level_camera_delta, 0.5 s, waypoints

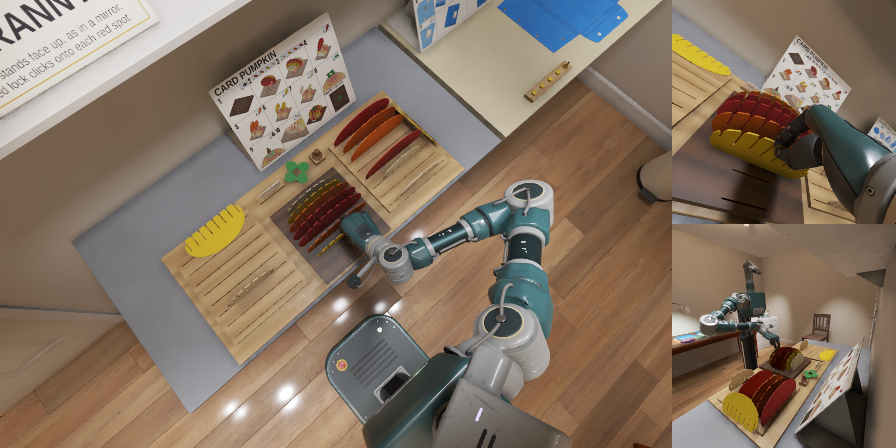R 38 957 260, -20 95 25, -56 -32 77, 0, tips 15 39 124, 24 51 126, 7 52 125, -10 43 56, -22 42 51. Base. Camera 1082, 1 96 28, 100 -1 0

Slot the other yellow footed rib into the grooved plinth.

R496503506500500499500t502515495i498492498m499493496r500499500l501500500 B500500500
